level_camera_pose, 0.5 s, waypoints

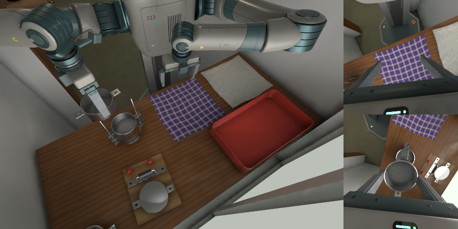R -260 466 333, -1 100 -1, 64 0 -77, 101. L 7 596 543, -7 97 22, 96 0 29, 128. Base. Camera 1527, -3 86 52, 100 3 0
R435617333499600499564500423101 L502649386493597522596500529128 B500500500

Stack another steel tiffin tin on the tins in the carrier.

R440617341500600500564500423091
